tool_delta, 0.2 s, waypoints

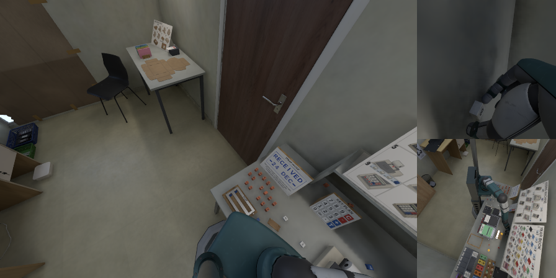R 869 835 -214, 40 67 -63, 76 13 63, 20, tips 15 22 125, 15 72 126, 6 44 74. Base. Camera 851, 0 81 59, 100 0 0

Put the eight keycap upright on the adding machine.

R501500500500500500499t500504500i500497500m500500500 B500500500
